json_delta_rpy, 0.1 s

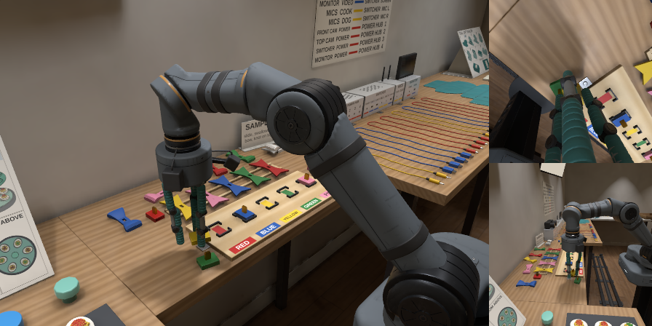R 481 243 921, 0 -4 -100, 100 8 0, 35. Base. Camera -52 613 1383, 65 -63 -43, -69 -72 0

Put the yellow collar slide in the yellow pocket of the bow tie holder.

{"arm": {"position": {"x": 3.8, "y": -21.4, "z": 1.7}, "rotation": {"roll": -1.0, "pitch": 0.2, "yaw": -5.7}, "grip": 0.24}}
